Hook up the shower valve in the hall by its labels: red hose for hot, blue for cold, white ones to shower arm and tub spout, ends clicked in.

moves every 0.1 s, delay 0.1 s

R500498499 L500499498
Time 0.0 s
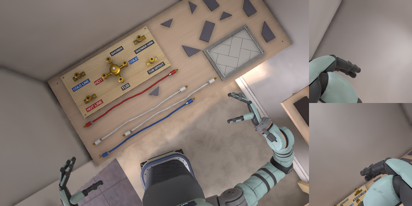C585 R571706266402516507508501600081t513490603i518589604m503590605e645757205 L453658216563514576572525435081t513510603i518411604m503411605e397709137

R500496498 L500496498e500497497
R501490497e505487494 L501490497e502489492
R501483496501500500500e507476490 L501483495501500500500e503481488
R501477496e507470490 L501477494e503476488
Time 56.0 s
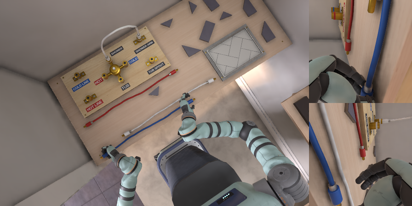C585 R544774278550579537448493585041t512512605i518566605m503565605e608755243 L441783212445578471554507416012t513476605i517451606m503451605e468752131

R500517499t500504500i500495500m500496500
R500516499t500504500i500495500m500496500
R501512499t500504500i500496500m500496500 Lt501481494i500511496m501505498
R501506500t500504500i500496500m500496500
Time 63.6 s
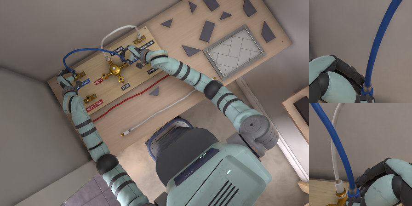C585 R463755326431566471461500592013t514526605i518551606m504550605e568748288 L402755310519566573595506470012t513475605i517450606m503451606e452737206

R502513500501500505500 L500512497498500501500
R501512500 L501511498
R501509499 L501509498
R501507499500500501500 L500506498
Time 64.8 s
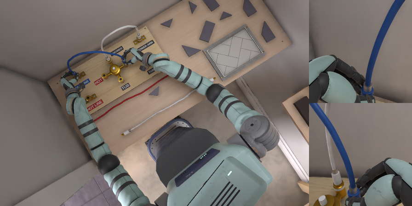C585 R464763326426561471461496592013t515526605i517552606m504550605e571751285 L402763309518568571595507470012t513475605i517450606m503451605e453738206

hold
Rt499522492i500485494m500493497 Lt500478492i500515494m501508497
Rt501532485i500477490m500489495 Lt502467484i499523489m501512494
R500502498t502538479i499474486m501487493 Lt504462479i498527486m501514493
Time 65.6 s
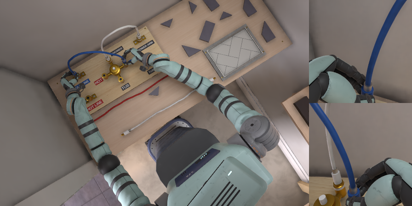C585 R464763326426561472461496592011t514527605i518551605m505550605e571751285 L402763308518568571595507470011t513474604i519450606m504451606e453738206

R499508499502500500500 L501507500500500502500
R499510499502500500500 L501510500500500503500
R500511499503500501500 L501510500500500503500t504462479i497528485m504515492
R500513499503500501500 L501513500500500502500
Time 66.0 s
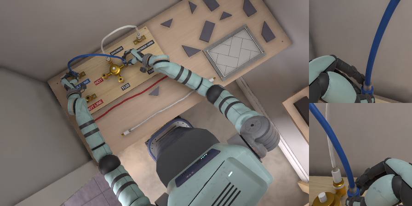C585 R464765326426561473461493592012t515527605i519551605m506551605e571752284 L402765308516568572595509470010t514474604i519450606m500452605e454738206

R499515499502500500500t503537479m498486494 L501515501500500501500
R498517500501500499500 L501516502500500501500
R498516500500500498500 Lt501463479m496516492
hold
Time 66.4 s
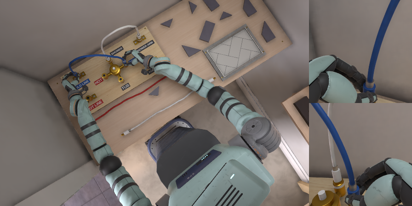C585 R464766326424560476462488592011t518529604i519553606m506552605e572752283 L402766308514567573595513470011t518473604i519449606m508450606e454739205

hold
hold
hold
hold
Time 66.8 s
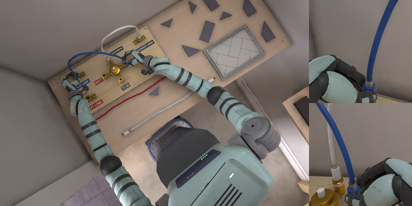C585 R464767326424560476462488592011t519529604i519553606m506552605e572753283 L402767308514567573595513470010t519472604i518448607m506450606e454739205

hold
R499507500498500497500 L501506502497500498500
R499504500496500497500 L501503503497500496500
R498501500495500497500 L501500503498500496500
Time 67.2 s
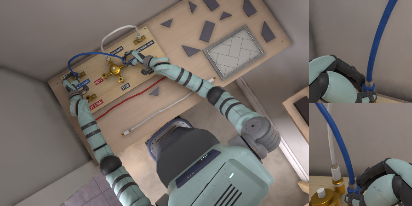C585 R464767326424561476461489592011t519529604i519553606m506552606e572753283 L402767308514567573595512470011t519472604i518448607m506450606e454739205

R499498500495500497500 L501498502498500497500
R499498500 L501497502499500497500
R500497500498500499500 L501496502
R500498499
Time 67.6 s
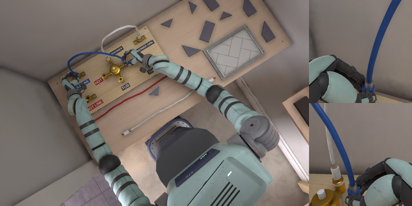C585 R464766326426562472461495592011t516528604i519552606m506551605e571752284 L402767308517568571595507470011t517473604i518449606m506450606e454739206

R500498499 L502497501
Rt503537478i498474487
hold
Rt502529486i498480492m499489496 Lt502470486i498522490m499511494
R501498499t501511497i500493498m499496499 L502497500t500489497i499508497m499504498
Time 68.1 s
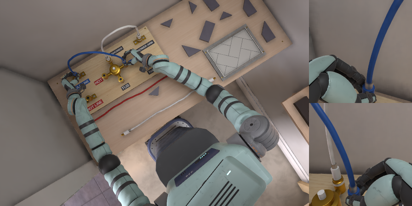C585 R464766326427562472461496592012t516528604i517552606m505551605e571752284 L402766308518568571595506470011t517474604i518449606m505451606e454739206

R502497500t500499500i501500500m501500500 L502496500t500501500i500499500m500499500
R503496500t501499500i503501500m501501500 L501494498t500501500i499499500
R505495500t500499500i501502500m501502500 L501492496t500501499i500498500m501498500
R506494500t501499499i501502499m500503499 L501492495t500501500i500498500m501497500
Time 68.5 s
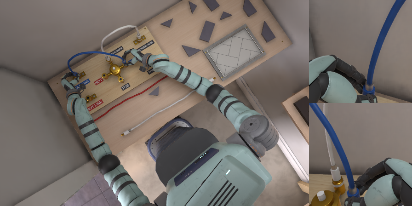C585 R464765326427562472461496592016t515525605i518554606m506553606e571752284 L402766308518568571595506470015t516476605i518447607m505450606e454739205

R507494499t500495499i501505499m500506499 L501493493499500501500t500504500i500494499m501493500
R511493494501500498500t499490500i500510500m499511500 L505494487498501502500t498509500i499489498m499489499
R516492489503500495500t498485500i500514500m499514500 L509494481496501505500t498513500i500486499m498485499
R520491485505499491500t498489500i499510500m498510500 L513494476493501508500t497511500m498487499
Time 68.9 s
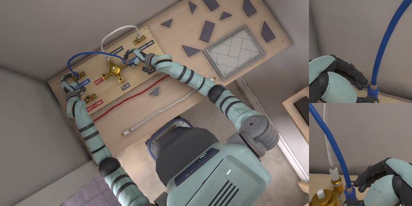C585 R468763325428564472461496592029t515519604i518561605m505560605e574753284 L403763303517570569595508469028t515481604i518440605m506442606e454741202

R522491482506499488500t498493500m499506500 L515495474491501511500i500494500
R522492483506499487500m499502500 L515496475489501513500m499497500
R521493486507499487500 L514497477488501513500t499501500e502509484
R522494487508499486500 L513497477488502513500e501507485
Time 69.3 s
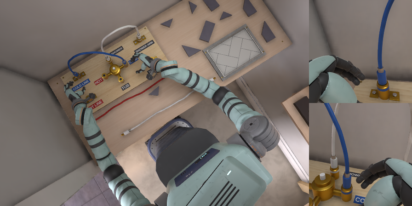C585 R479760318442579480459494591046t513510604i518569605m504568605e579755282 L410762291502583556591521465046t513490604i518431605m504431605e457750191

R523493488508499485500 L512497476487503512500e502507486
R525493489508499484500 L512497475486503511500e501506487
R526494490508499483500 L511496474486503511500
R526495491508499483500 L511496474485504511500
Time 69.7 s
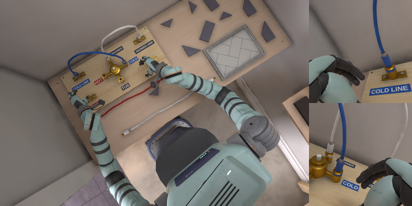C585 R489758314460591489457492590046t513510604i518569605m504569605e581755282 L414761281490591541586528458046t513490604i518431605m503431605e458752186

R525496492509499483500 L510497474485504510500
R525498493509499483500e501499501 L509498474485504510500
R525499495508499484500 L508499475485504509500
R524500496508499484500 L507500477485504509500
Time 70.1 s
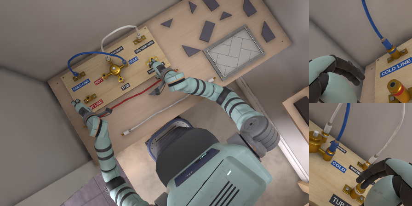C585 R501757311483599502454491588046t513510604i518569605m504569605e582755282 L417760269477595521579530446046t513490604i518431605m503431605e458754180

R523502497508499483500 L507501478485505509500
R522504498509500483500 L506503479485505508500
R520506499509500484500 L505504481485505507500
R518508500508499484500 L504505482485506507500e494497491
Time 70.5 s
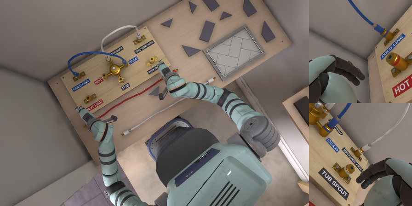C585 R512759311507599515451490587046t513510604i518569605m504569605e583757280 L420762259466594501571526434046t513490604i518431605m503431605e458755175

R517510501508499483500 L502506483485506507500e492496491
R515513503509500483500 L501508486485506506500
R512515504508500484500e506497506 L501510489485506506500
R510517504508499485500 L500512492486506507500
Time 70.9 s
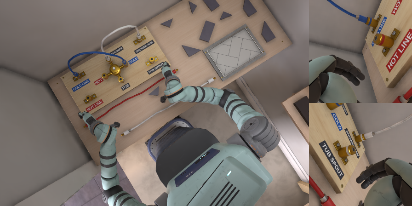C585 R519765313531591528448492585046t513510604i518569605m504569605e585757280 L420766252456588484561516423046t513490604i518431605m503431605e456754171

R508517504508499486500 L500514494487506507500
R505514503505500489500 L500512496490504505500
R503509502503500493500 L500507498493502504500
R502503501 L500503499
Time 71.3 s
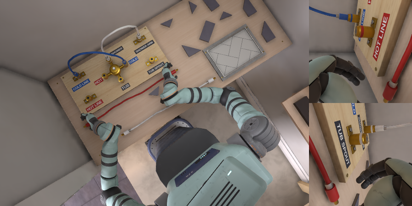C585 R523771315547580537446493584046t513510604i518569605m504569605e586756282 L419771249446580472555507417046t513490604i518431605m503431605e454753169

R501500500
L501498499500501500500
hold
hold
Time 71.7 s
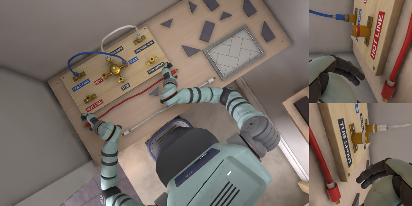C585 R523772315548579537446493584046t513510604i518569605m504569605e586756282 L419772249445579471553506416046t513490604i518431605m503431605e454752170

R500502500501500500500t500504500i500497500m500497500 L501503500t500497500i500503500m500503500
R500507500t500506500i500495500m500495500 L501508500501499500500t500494500i500505500m500505500
R500512500i500495500m500495500 L500513500i500505500m500505500
R499516500500501500500t500505500i500495500m500495500 L500517499t500495500i500505500m500505500
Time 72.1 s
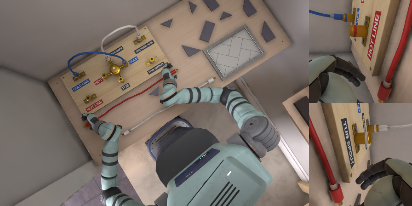C585 R523775315549579538446493584040t513513605i518566605m504565605e587756283 L419775249446579471554507416040t513487604i518434605m504435605e454753169

R499517500t500504500i500495500m500495500 L501517499t500496500i500505500m500505500
R500515500500500500500t500504500i500495500m500495500e502497505 L501515500t500496500i500505500m500505500
R501510499t499504500i500495500m500495500e502497506 L501510500t500496500i500505500m500505500
R501505499t499504500i500496500m500495500e501499503 L501504499t500496500i500505500m500505500
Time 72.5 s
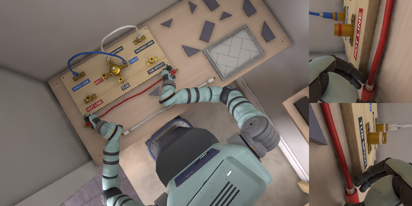C585 R522782316549578538447493584029t513518605i518560605m504560605e587755284 L419782249446579471554507416029t513482604i518440605m504440605e455753168

Rt500504500i500495500m500495500 L501501499t500496500i500505500m500505500
Rt501505500m500495500 Lt500496500i500506500m500505500e497498500
Rt500505500i500495500m500495500 Lt500495500i500507500m500505500
Rt500505500i500494500m500495500 Lt500495500i500507499m500505500
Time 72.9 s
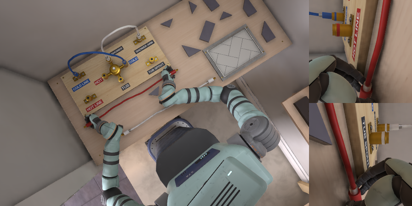C585 R522783316549578538447492584021t513522605i517557606m504554605e587755284 L419783249445579472554508416022t512478605i517442606m504446605e454753168

Rt500504500i500494500m500495500 Lt500495500i501509499m500505500
Rt500499500i501493500m500500499 Lt500501500i501509499m500501500
Ri501492499m500500499 L501500498
R501497497498500502500t500500499i501491499 L501497497502499498500i500509499m500500499
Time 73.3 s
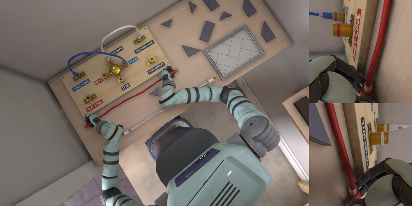C585 R522782316549578538447492584017t513524605i517554607m504552606e587755284 L419783249445579472554508416017t513477605i517446606m503449606e454753168

R499492495497500505500i500490499 L502492496504498496500i500509499
R496484493495500509500t500506499i500496499m500499500 L503485496508497493500t501494499i500504499m500502499
R492479491493500513500t501513497i499495497m500498499 L505480497511496491500t501488497i500504498m500503499
R488478491493501514500t502515497i499494497m500497499 L505478498512495490500t501487497
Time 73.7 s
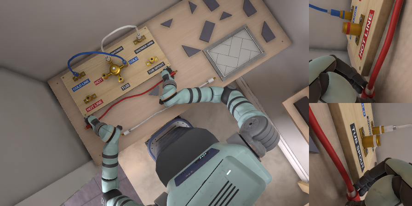C585 R520778313540585533447492585016t512522605i518549607m504552605e588756283 L420779248453585478558511419016t512479605i518451606m504449605e455754166

R484479493493501514500t503515496i499492497 L504479500513494490500t501488497i499506497m500503499
R479480493492500515500t503515496i499490497m500496499e489498501 L502479502513494490500t501488497i499509497e502501500
R475481494492500515500t503516495i499488495m500495498e486496503 L502480504513495489500t501487496i499510496m500504498
R471481494492500515500t503517495i499487495e482496502 L502480506513495489500t501485496i500511496m500505498
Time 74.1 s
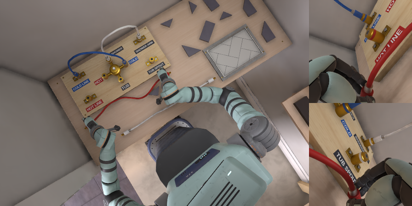C585 R511770310520596522450491586014t512525604i518550606m503551605e585756282 L422770249468595492567517427014t513476604i517450606m503450605e457755165

R470481494492501515500e481496501 L502481507513495490500t502484495i500512496
R467481495493501515500 L501482508513495490500t502483495
R465482496493500515500t503517494 L501482510514495490500
R463484496492500515500 L501483511514495490500
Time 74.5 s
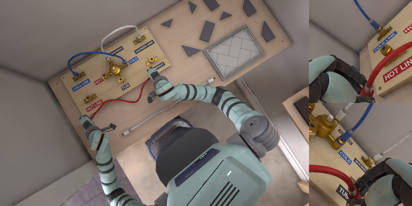C585 R496763307498600510453491588013t512525605i517550606m503551605e576754282 L422763254484598511575519436013t513476604i519451606m503450605e458756167

R462484497492501516500 L500484512513495490500
R461485498493501516500e482489507 L500486513513495490500
R461487499493500516500 L499488514513495489500
R461490500492500516500 L498489515513495489500
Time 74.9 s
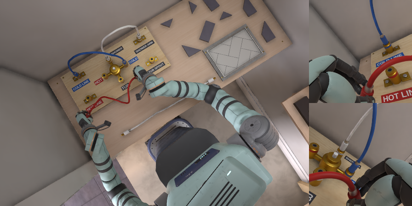C585 R477756306476597498456491589013t512525604i517550606m503551605e567750284 L422757260498595530583518447013t513476604i519451606m503450605e460757172

R461492501492500516500e485486509 L498491516514495490500
R462494502493501515500e488483514 L498494516514495490500
R463496504493501515500e488486509 L497495516513495490500
R464498505492500516500e488488505 L496498517513494490500
